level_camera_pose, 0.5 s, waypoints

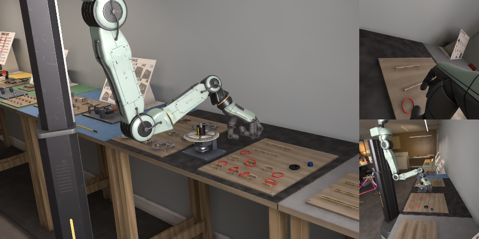R 210 635 1725, 0 100 0, 98 0 -21, 26, tips 22 25 128, 22 88 130, 8 53 89, -14 49 80. Base. Camera 691, -2 29 96, 100 8 0
R552659681500600500598500479026t500500500i500500500m500500500r500500500 B500500500

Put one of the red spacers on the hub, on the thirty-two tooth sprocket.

R553674681500600500598500479027t500501500i500499501m500500501
